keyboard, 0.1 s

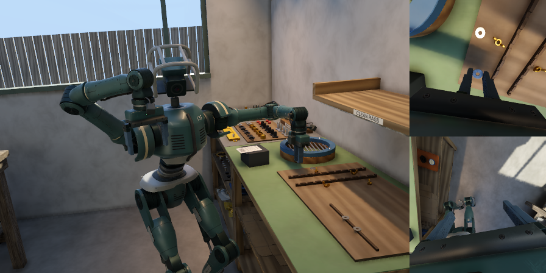R -197 308 980, 0 100 0, -80 0 -60, 110. L 391 549 1407, 0 100 -2, 24 -1 -97, 23. Base. Camera 623, -2 28 96, 100 7 0

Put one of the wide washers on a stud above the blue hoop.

L> a1 r2 w23 q2 x6
